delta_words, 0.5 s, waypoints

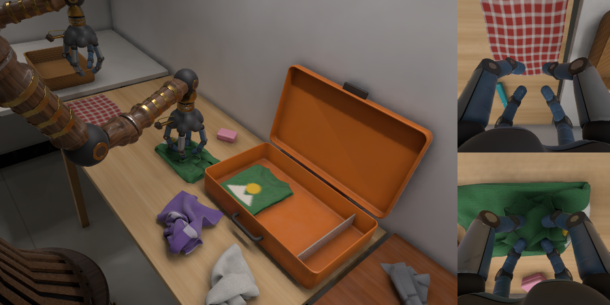R -96 818 1062, 0 100 0, 12 0 99, 48, tips 0 -33 179, 34 0 179, 0 34 179, -34 0 179. L -532 660 1352, 0 100 0, -99 0 11, 50, tips 0 35 179, 35 0 179, 0 -34 179, -34 0 179. Base. Camera 850, 5 61 79, 100 -8 0

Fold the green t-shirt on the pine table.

R down 3 tipaway 0 close 48t500522490i469500484m500469485r531500485 L down 1 away 1 open 1t500500500i500500500m500500501r500500500 B500500500
